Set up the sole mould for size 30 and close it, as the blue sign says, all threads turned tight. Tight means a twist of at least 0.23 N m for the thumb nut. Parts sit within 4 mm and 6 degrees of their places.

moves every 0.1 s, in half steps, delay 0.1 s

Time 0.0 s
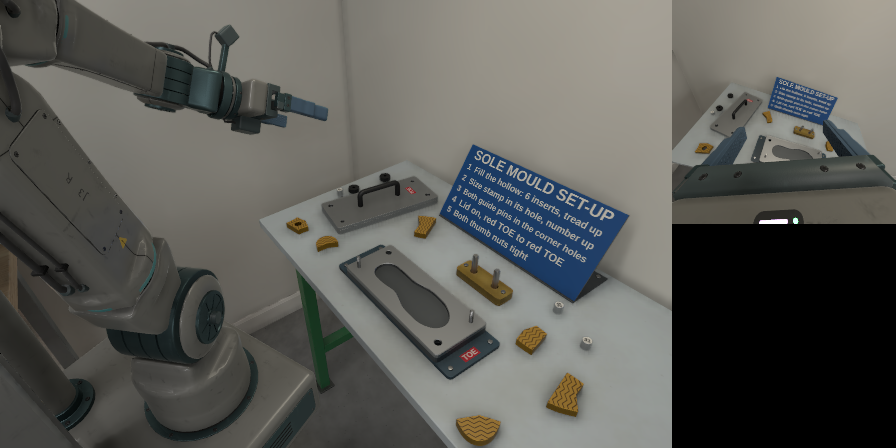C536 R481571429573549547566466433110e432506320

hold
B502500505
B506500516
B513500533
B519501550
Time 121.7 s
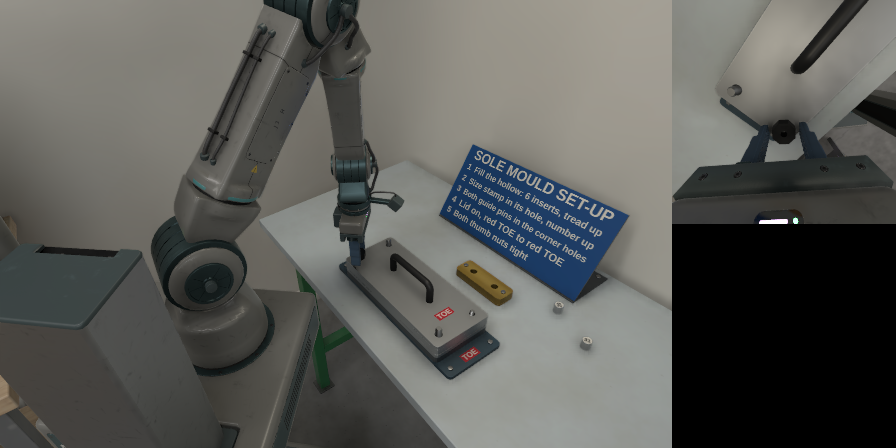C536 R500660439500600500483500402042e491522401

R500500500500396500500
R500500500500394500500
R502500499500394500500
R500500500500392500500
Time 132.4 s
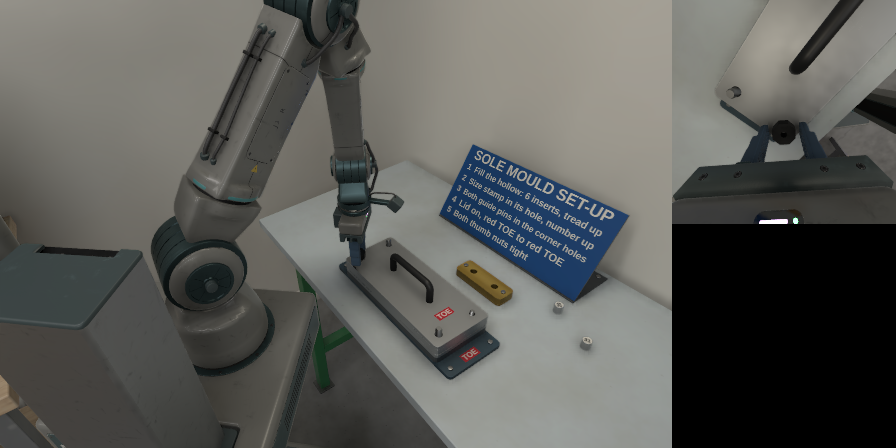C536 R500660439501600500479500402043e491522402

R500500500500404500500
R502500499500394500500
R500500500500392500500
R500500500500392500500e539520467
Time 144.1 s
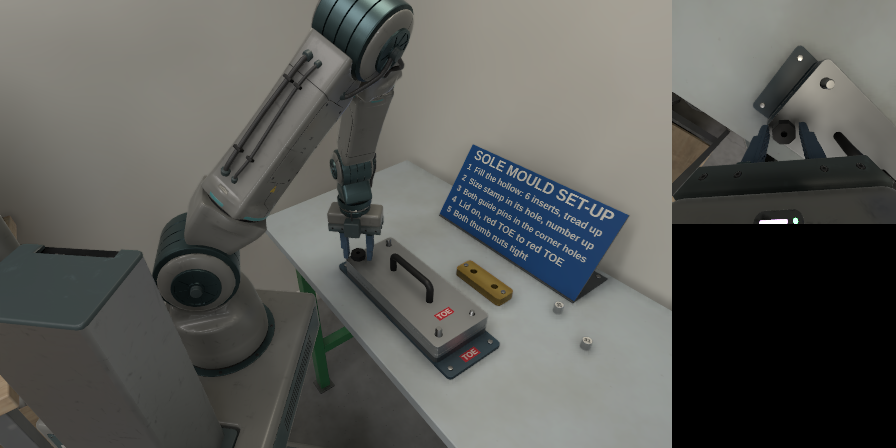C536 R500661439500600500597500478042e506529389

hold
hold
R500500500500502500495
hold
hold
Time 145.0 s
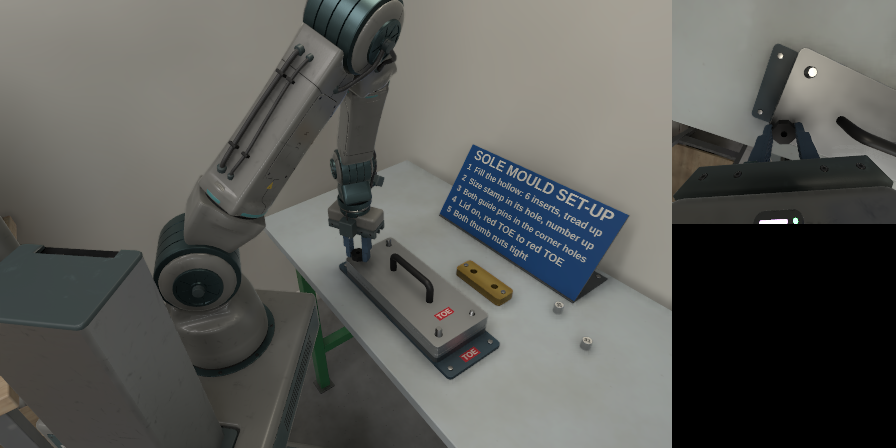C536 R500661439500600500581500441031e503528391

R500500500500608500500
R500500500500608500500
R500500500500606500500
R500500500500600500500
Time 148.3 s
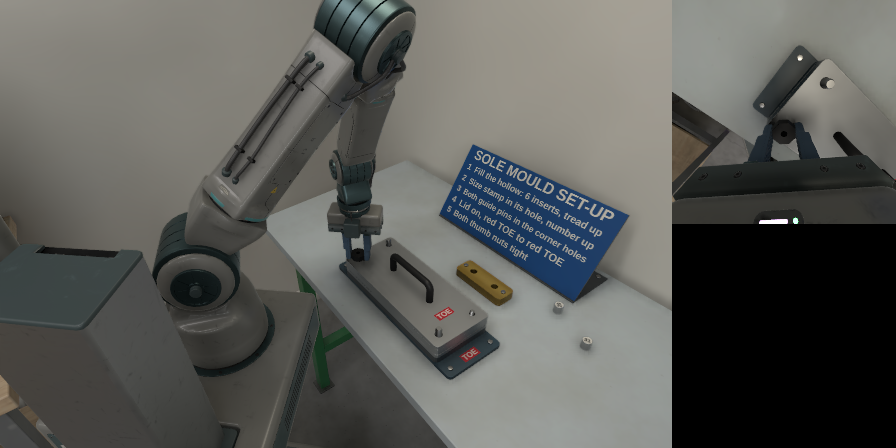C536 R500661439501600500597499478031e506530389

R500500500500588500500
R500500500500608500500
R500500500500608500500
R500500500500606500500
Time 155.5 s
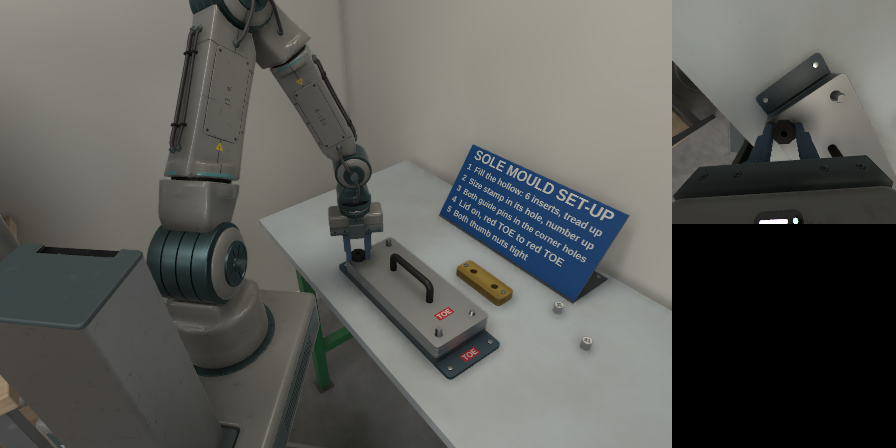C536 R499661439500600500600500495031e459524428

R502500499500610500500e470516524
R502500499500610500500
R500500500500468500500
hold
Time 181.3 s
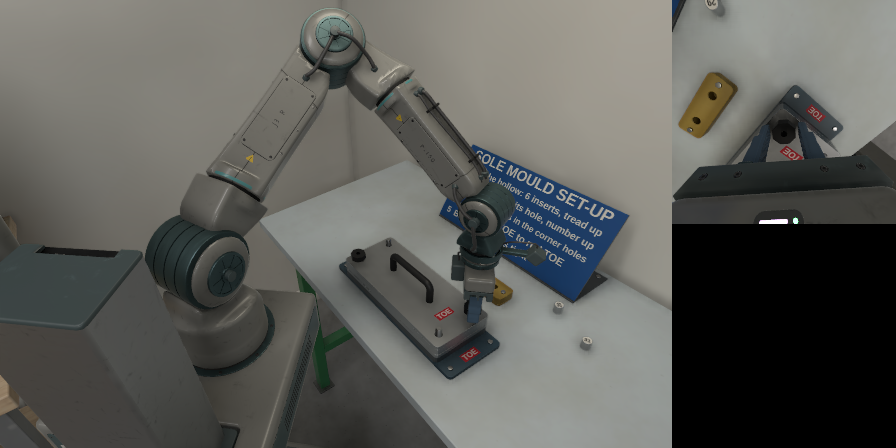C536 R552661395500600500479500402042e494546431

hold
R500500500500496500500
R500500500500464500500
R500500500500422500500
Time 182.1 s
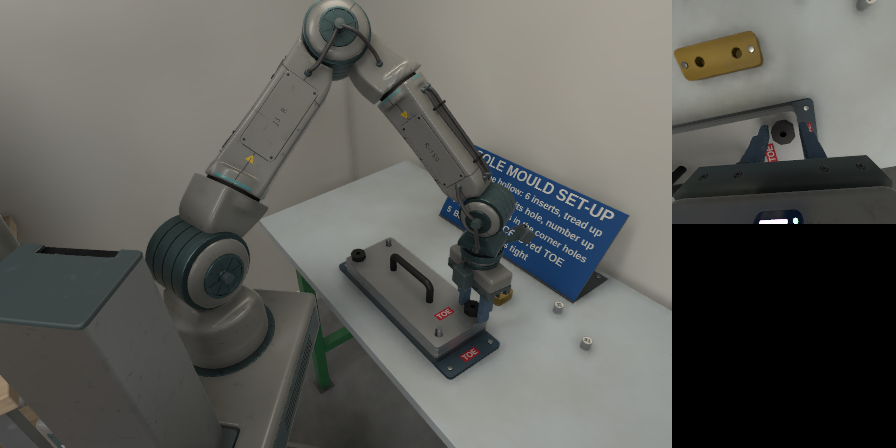C536 R552661395500600500552500415042e496541424

R500498500500392500500
R498498501500392500500
R498500501500392500500
R500500500500394500500
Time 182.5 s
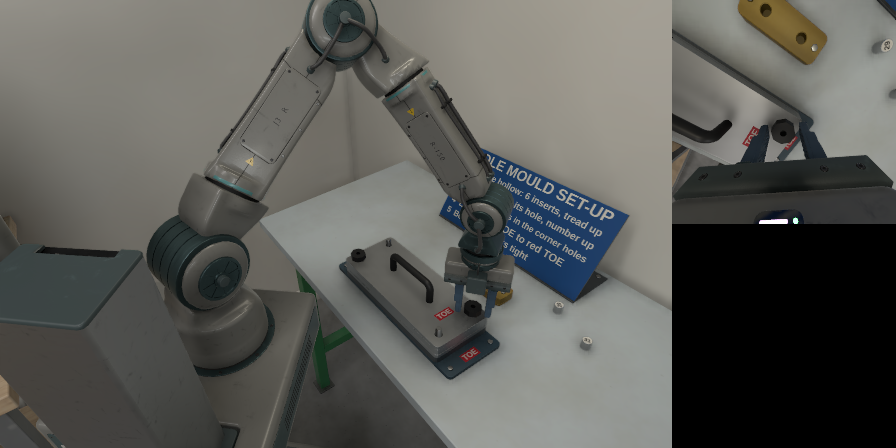C536 R552660395500600500597500477042e498535416

R500500500500394500500
R500500500500392500500
R500500500500392500500
R500498500500394500500
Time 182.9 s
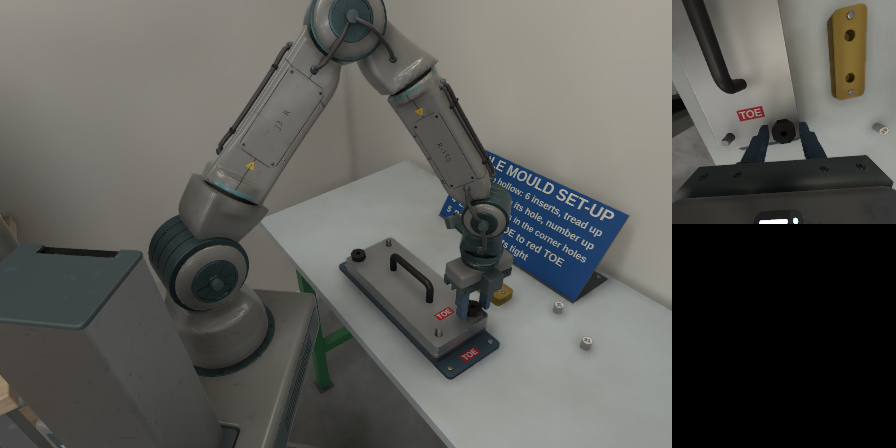C536 R552661395500600500585500553042e500531407

R500500500500394500500
R500500500500394500500
R500500500500392500500
R500500500498392501500
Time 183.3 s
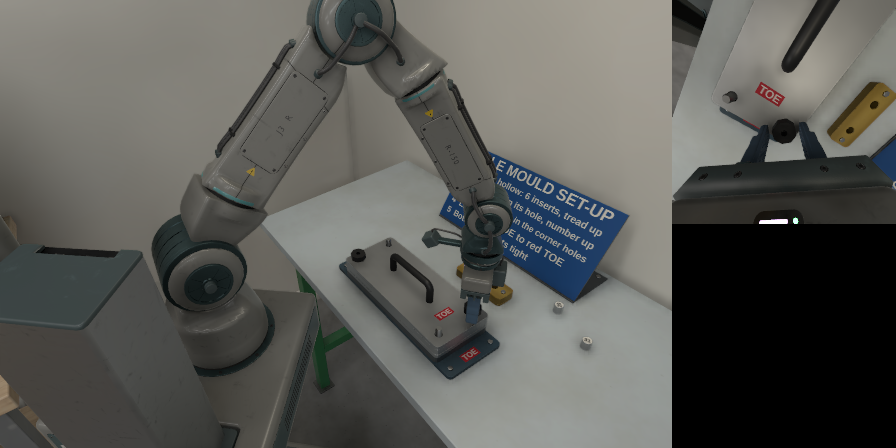C536 R552661394500600500533499594042e502529398

R500500500498394501500
R500500500500394500500
R499498498501394502500
R497500499501394502500
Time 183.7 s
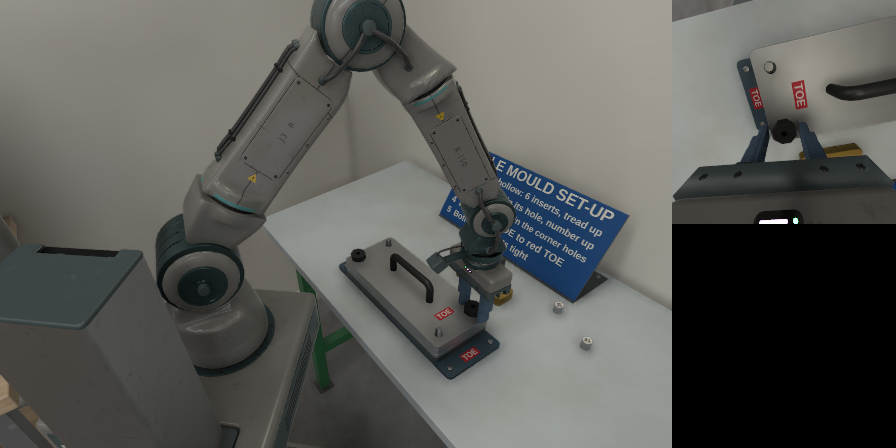C536 R552661394500600500448500585042e504528390

R498500501500392500500
R500500500500392500500
R500500500500394500500
R500500500500394500500
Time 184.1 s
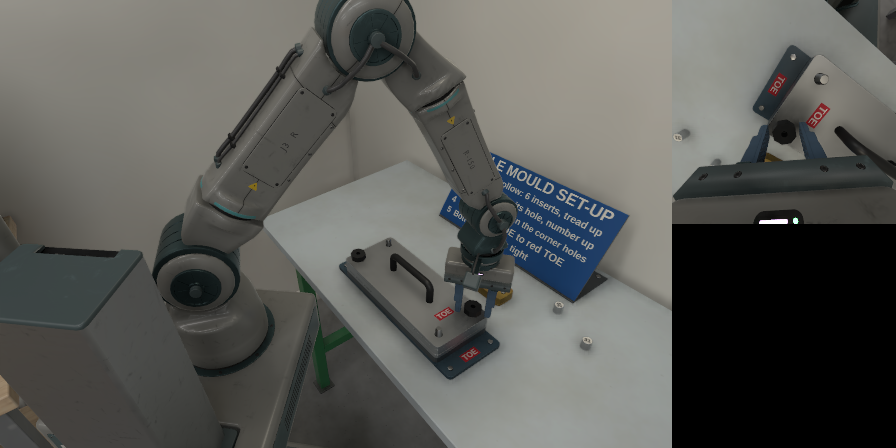C536 R552660394500600500403500523042e506528382

R500500500500394500500
R500500500500394500500
R500500500500394500500
R500500500500392500500
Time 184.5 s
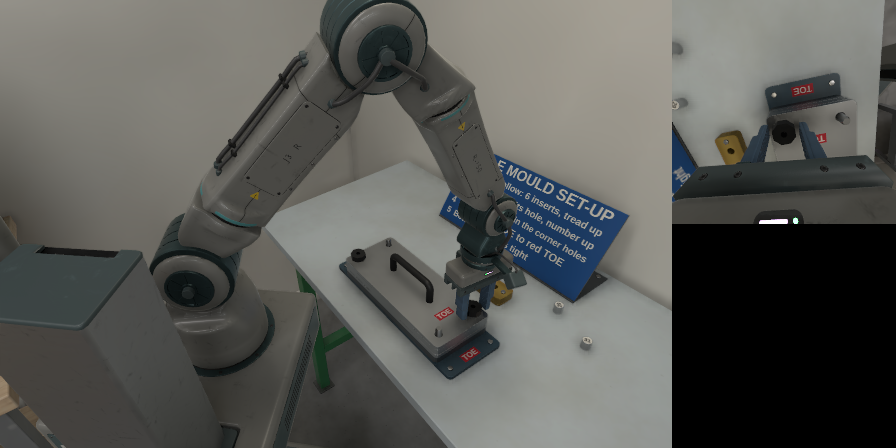C536 R552661394500600499415499448042e507528374

R500500500500392500500
R500500500501394502500
R498500501501394502500
R500500500502394499500
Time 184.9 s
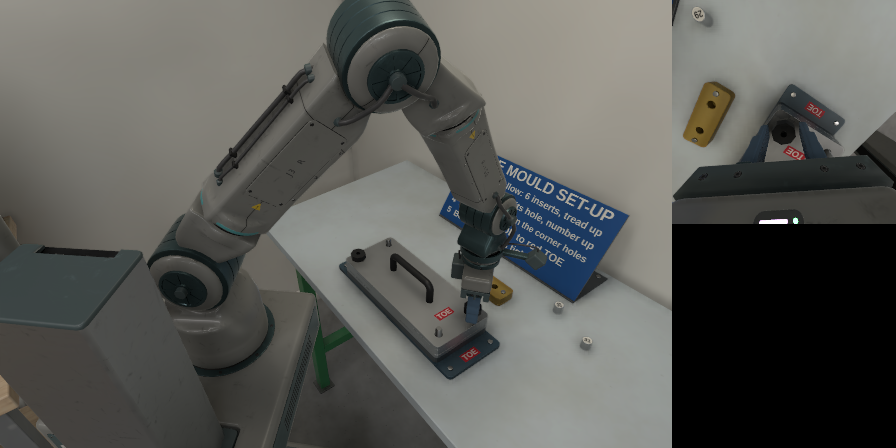C536 R552661394500600499476499403042e509530366

R500500500502392499500
R499500498500396500500
R500500500500428500500
R498500501500470500500
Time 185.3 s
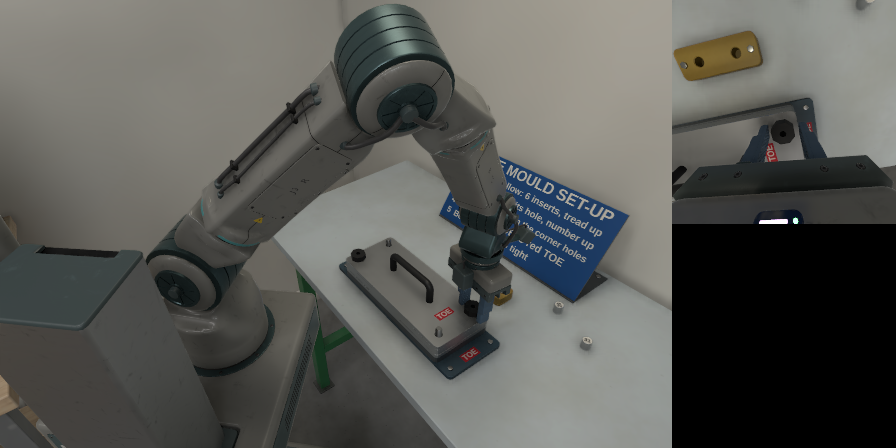C536 R553660394500600499549499413042e511533357

hold
R500500500500500500484
hold
R502500499
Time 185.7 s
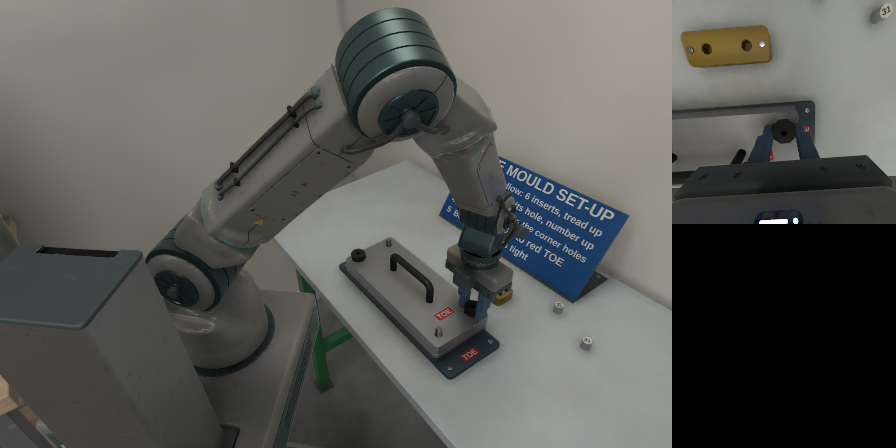C536 R552660394500600500555499416031e511533355

R502500499500502500500
R502500499500502500495
hold
hold
R502500499500544500500
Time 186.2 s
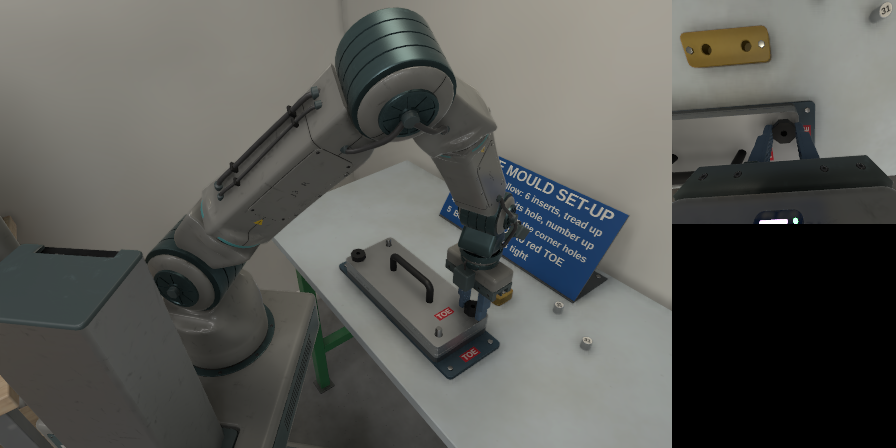C536 R552660394500600500554499416030e511533356

R502500499500588500500
R502500499500606500500
R502500499500608500500
R502500499500610500500
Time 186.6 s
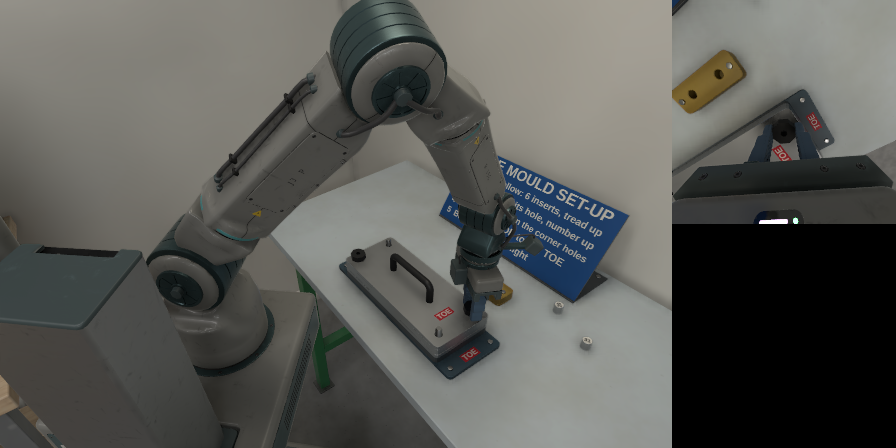C536 R552660394500600500499500400030e510531361

R502500499500610500500
R501500497500608500500
R501500497500608500500
R501500497500610500500
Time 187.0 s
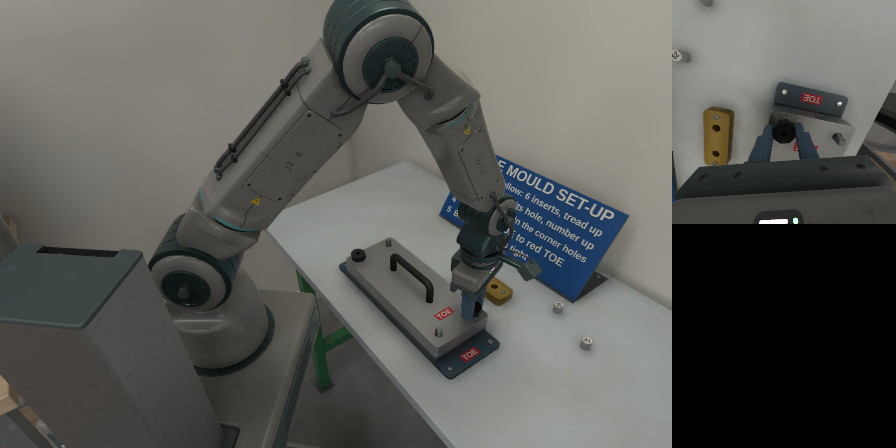C536 R552661394500600500428499430030e508529370

R501500497500610500500
R501500497500608500500
R501500497500608500500
R501500497500608500500
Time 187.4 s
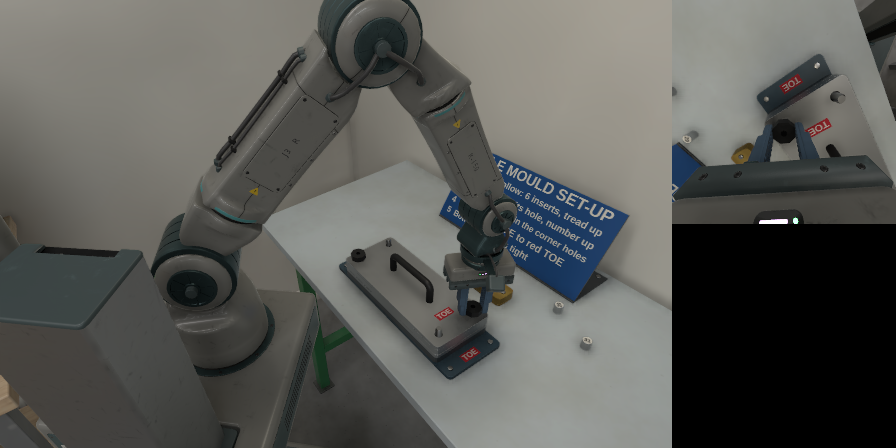C536 R552661394499600500400499502030e507528378

R501500497500608500500
R499500498500608500500
R499500498500608500500
R499500498498608501500
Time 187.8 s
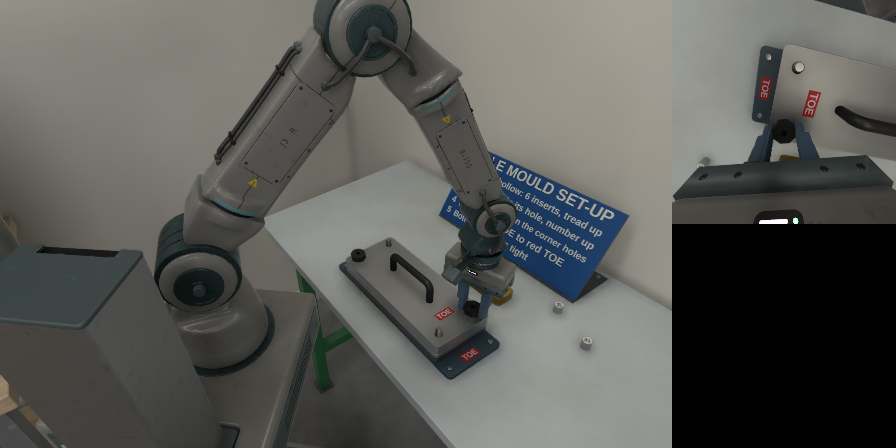C536 R552661395500600500430499572030e505528386

R499500498498608501500
R499500498500608500500
R499500498500608500500
R499500498500606500500e493506534
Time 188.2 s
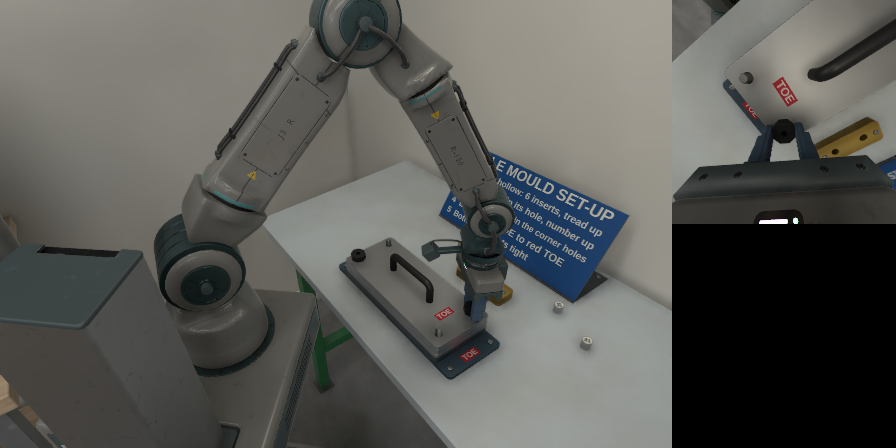C536 R552661395500600501502499600030e503528394

R499500498500606500500
R499500498500608500500
R499500498500608500500
R500500500500606500500
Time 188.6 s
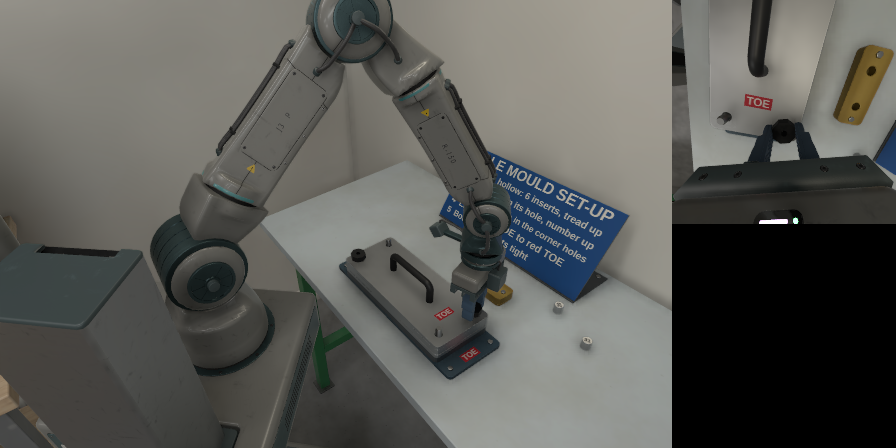C536 R552661395500600500572500569030e501530402

R500500500500606500500
R500500500500608500500
R500500500500608500500
R502500499500606500500
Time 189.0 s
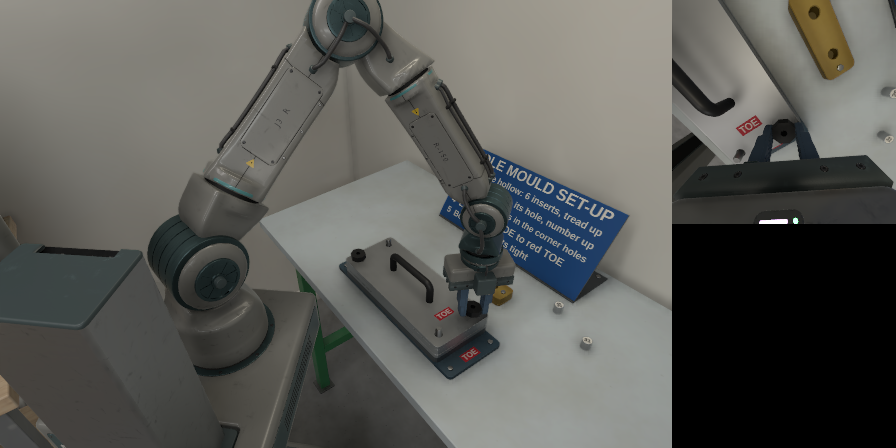C536 R552661395500600500600500498030e499533411

R502500499500606500500
R502500499500608500500
R502500499500608500500
R502500499500606500500
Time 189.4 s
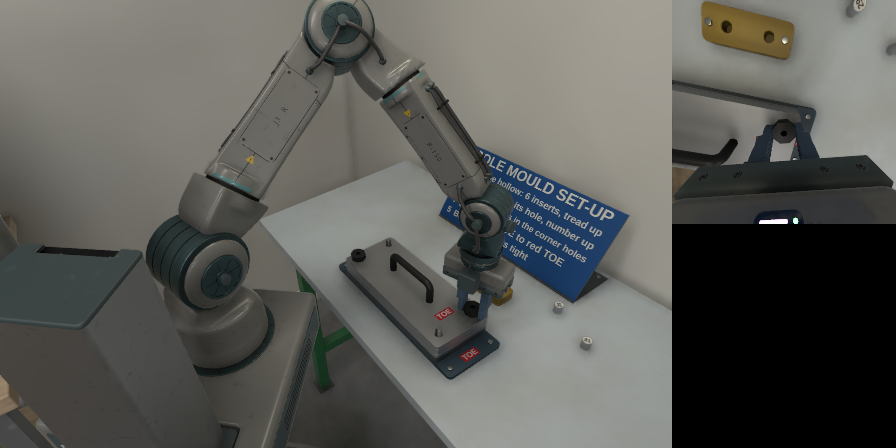C536 R552661395500600500570500428030e497538420

R502500499500606500500
R502500499500608500500
R502500499500602500500
R502500499500564500500
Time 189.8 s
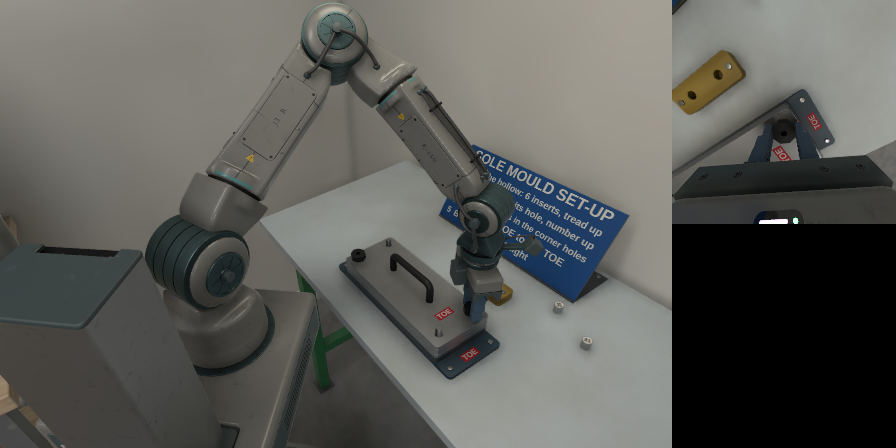C536 R552661395500600500499500400030e495543428

R502500499500524500500
hold
hold
R504500499500498500512
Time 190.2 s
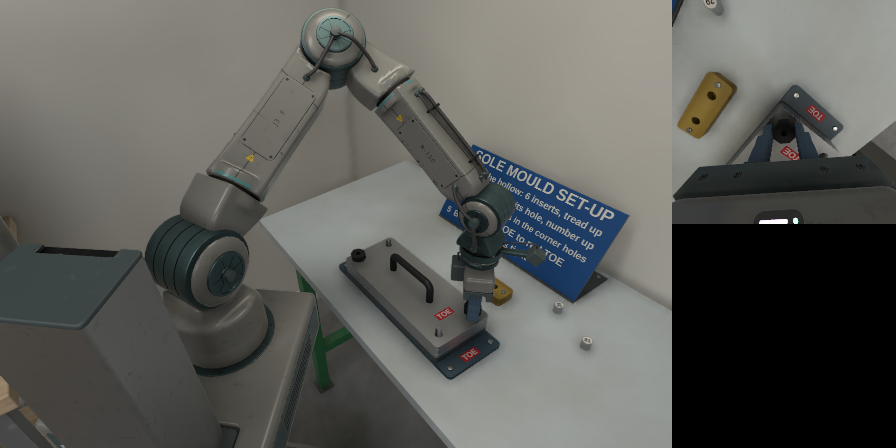C536 R552661395500600500479500402030e494546431

hold
R499500498
hold
R498500501500492500500
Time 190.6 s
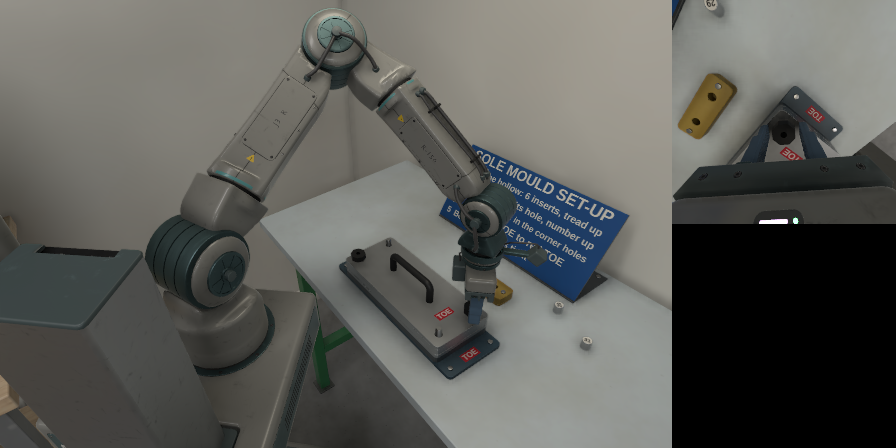C536 R552661395500600500480500402042e494546430

R500500500500456500500
R500500500500416500500
R499500498500396500500
R500500500500394500500
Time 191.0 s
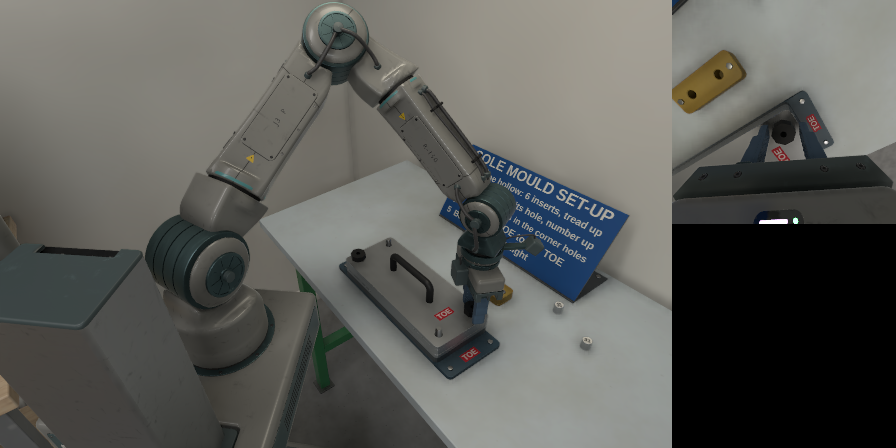C536 R552661395500600500520500402042e495543428

R500500500500394500500
R500500500500392500500
R500498500500392500500
R500498500500392500500
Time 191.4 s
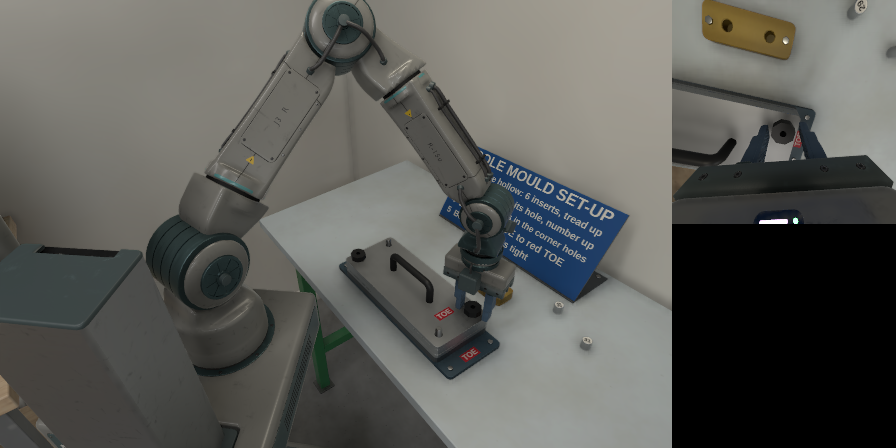C536 R552661395500600500583500445042e497538420

R500500500500392500500
R500500500501394502500
R500500500501394502500
R500500500500392500500
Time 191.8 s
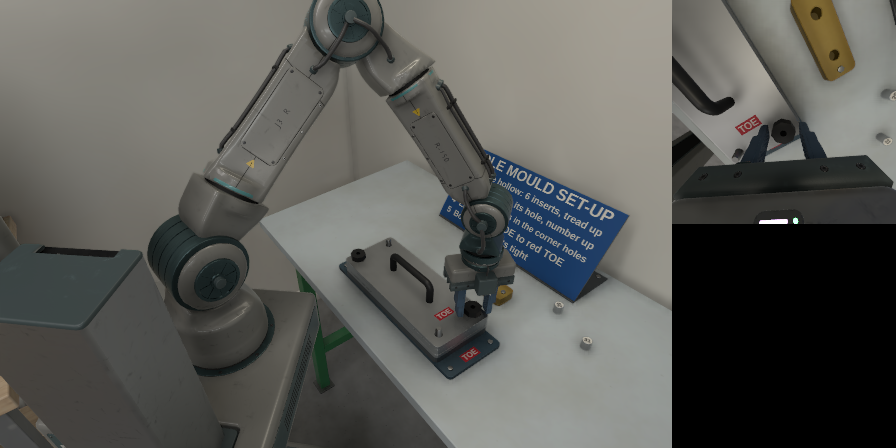C536 R552661395500600500598500520042e499533411

R499500498500392500500
R498500501500394500500
R500500500500394500500
R500500500500394500500
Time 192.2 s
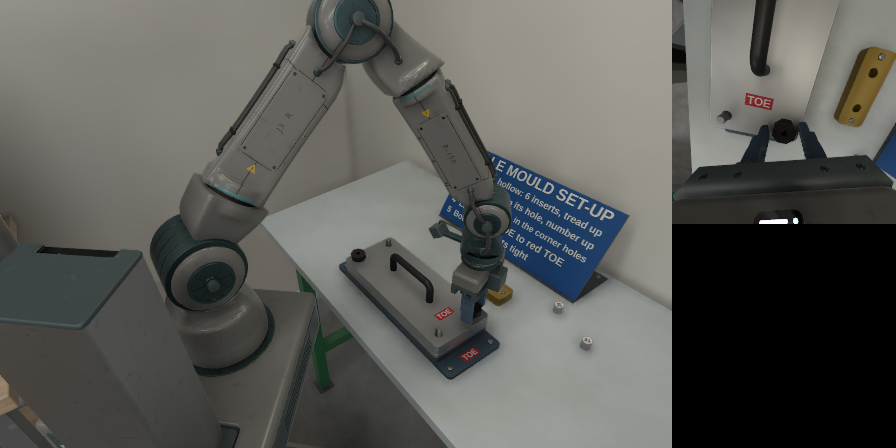C536 R552661395500600500555500583042e501530402

R500498500500394500500
R498500501501392502500
R500500500501392502500
R500500500500394500500
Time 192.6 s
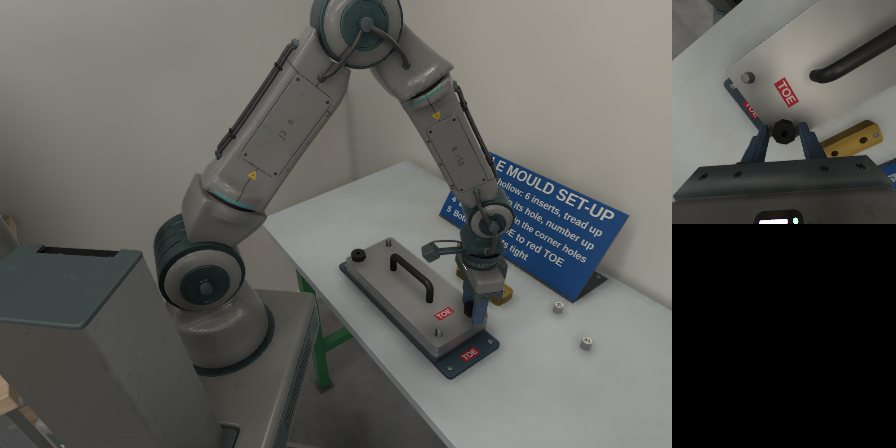C536 R552661394499600500480500598042e503528394

R500500500500394500500
R498500501500394500500
R499500498500394500500
R500500500500400500500
